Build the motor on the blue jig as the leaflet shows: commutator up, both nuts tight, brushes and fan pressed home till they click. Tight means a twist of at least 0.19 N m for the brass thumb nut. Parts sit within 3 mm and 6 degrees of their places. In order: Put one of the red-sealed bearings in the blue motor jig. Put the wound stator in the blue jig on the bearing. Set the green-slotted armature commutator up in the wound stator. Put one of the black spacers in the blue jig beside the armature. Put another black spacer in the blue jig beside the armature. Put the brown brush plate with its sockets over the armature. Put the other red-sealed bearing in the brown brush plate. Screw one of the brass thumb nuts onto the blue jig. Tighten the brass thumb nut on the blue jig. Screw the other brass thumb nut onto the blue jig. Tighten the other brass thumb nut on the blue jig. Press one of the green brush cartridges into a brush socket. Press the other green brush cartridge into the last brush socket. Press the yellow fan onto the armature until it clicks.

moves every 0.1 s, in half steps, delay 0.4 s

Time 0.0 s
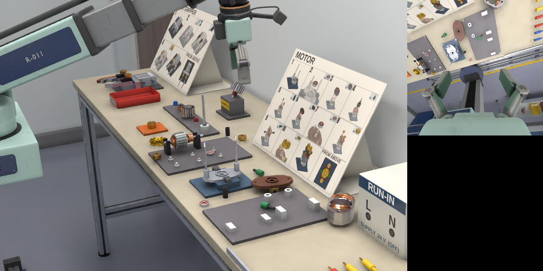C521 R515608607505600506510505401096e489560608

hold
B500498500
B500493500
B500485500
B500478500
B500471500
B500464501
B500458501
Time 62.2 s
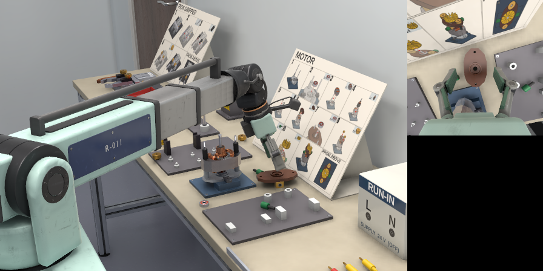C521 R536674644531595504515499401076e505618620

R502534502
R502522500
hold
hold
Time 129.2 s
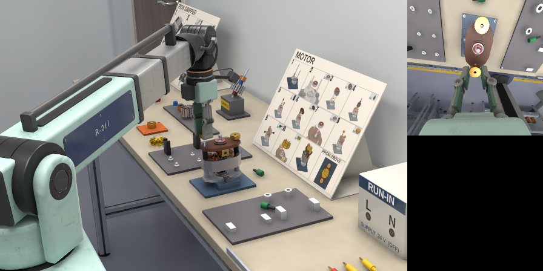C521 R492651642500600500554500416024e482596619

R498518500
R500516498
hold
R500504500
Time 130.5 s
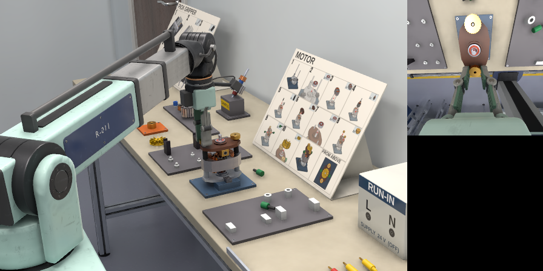C521 R492655642501600501530501405024e481600619

R502502498502644502500
R500502498502644502500
R500502498500644502500
R499502496500644502500
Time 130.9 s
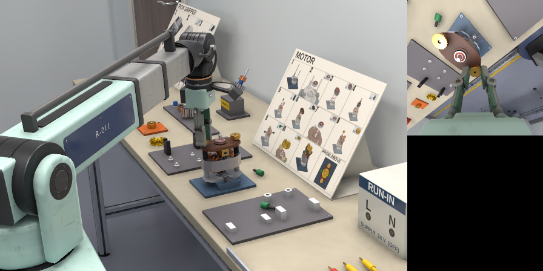C521 R492656642501600501456501410024e481600619

R499502496500644502500
R499502496500644502500
R499502496501644504500
R499502496502644504500
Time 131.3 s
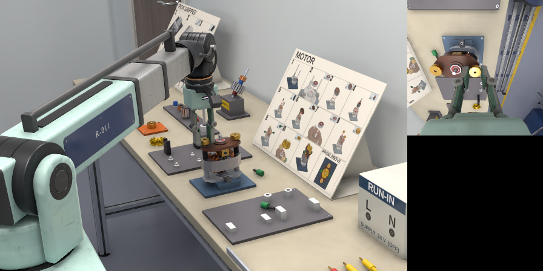C521 R492656642501600501406502467024e481600619

R499502496502644504500
R498502496502644502500
R498502498501644504500
R498502498501644504500
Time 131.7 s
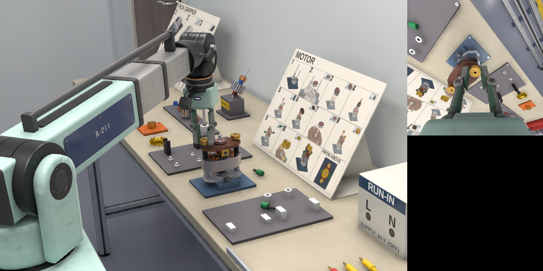C521 R492656642501600501410501543024e481600619

R498502498502644504500
R498502498502644502500
R498502498502644502500
R498502498502644502500
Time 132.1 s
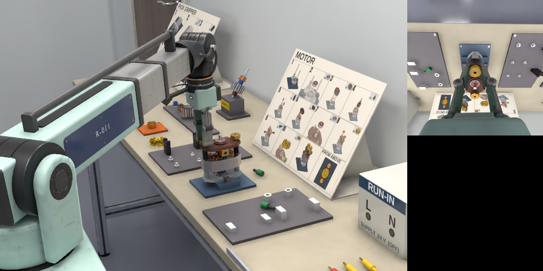C521 R492656642501600501466500594024e481600619

R498502500502644502500
R498502500502644502500
R498502500502644502500
R498502500502644502500
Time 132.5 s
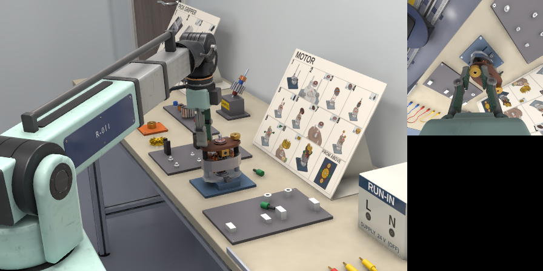C521 R492656642501600501542499591024e481600619

R498502500502636502500
R500502500502600502500
hold
hold
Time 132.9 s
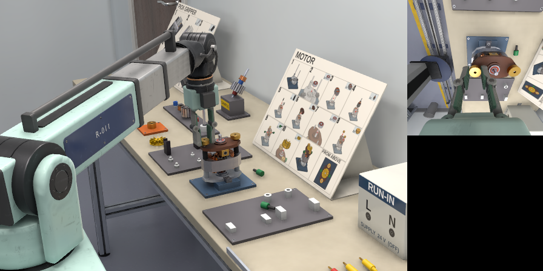C521 R492656642501600500594499534024e481600619

hold
R500502502500504500500
hold
hold
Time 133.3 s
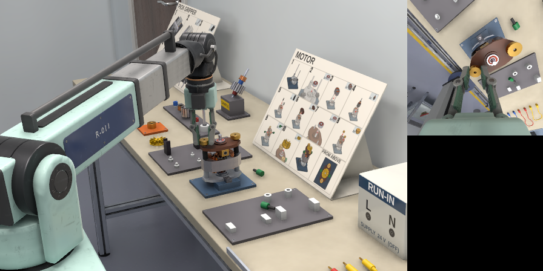C521 R492656642501600501599499484024e481600619

hold
R500502502500500500510
R500502502500500500509
hold
R500500500
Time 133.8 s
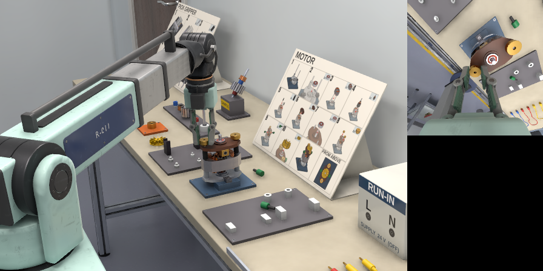C521 R492656642501600501598499481024e481600619

R500498500500492500500
R500500500500454500500
R500500500500410500500
R500500500500376498500
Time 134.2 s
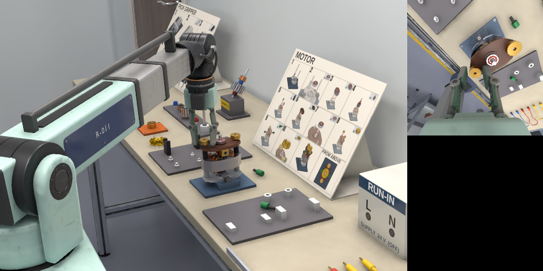C521 R492656642501600501598499481033e481600619

R500500500500360498500
R500500500498354498500
R500500500498352498500
R500500500498350498500
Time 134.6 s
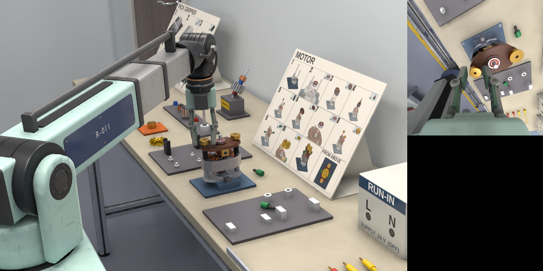C521 R492656642501600501600499509033e481600619

R500500500498350498500
R500500500498350498500
R500500500498350498500
R500500500498350498500
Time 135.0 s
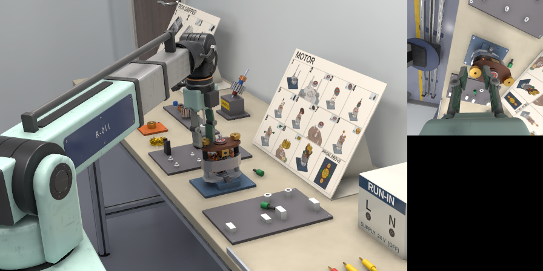C521 R492656642501600501563499578033e481600619

R500498500500350498500
R500498500500350498500
R500500500498350498500
R500500500498350498500
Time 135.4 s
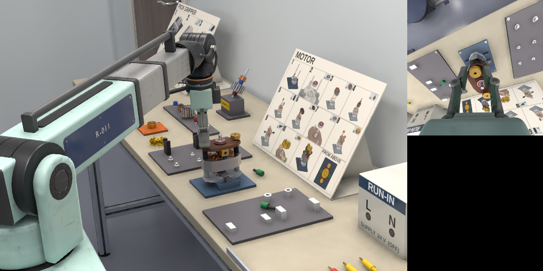C521 R492656642501600501486499599033e481600619

R500500500498350498500
R500500500498350498500
R500500500498350498500
R500500500498350498500
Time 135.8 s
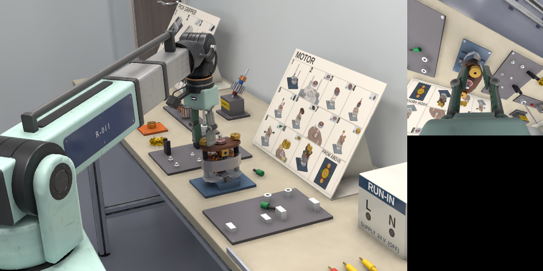C521 R492656642501600501418500557033e481600618

R500500500498350498500
R500500500498350498500
R500500500500350498500
R500500500500350498500
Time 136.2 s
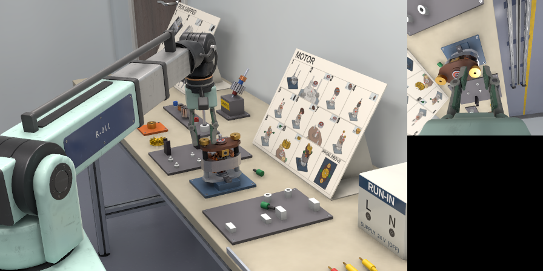C521 R492656642501600501402501479033e481600619

R500500500498350498500
R500500500498350498500
R500500500498350498500
R500498500498350498500
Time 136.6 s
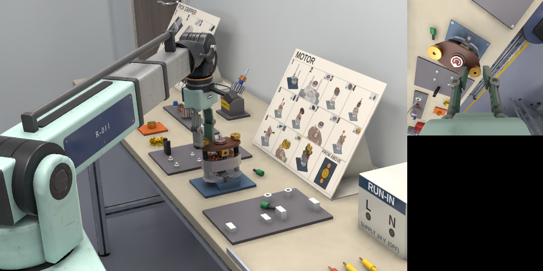C521 R492656642501600501449501414033e481600619

R500498500500358498500
R500500500500396500500
R500500500500440500500
hold
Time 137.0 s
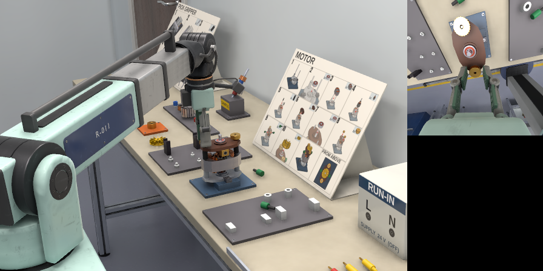C521 R492656642501600501529501404033e481600619

hold
hold
hold
R500500500500500500467
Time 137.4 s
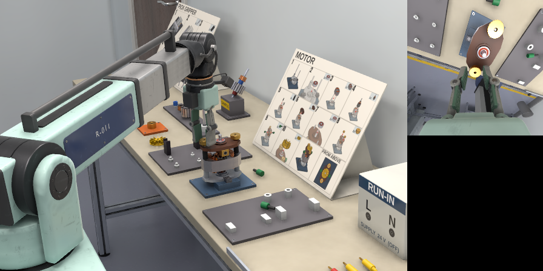C521 R492656642501600501574500433033e481600619

hold
hold
hold
R500500500500508500500
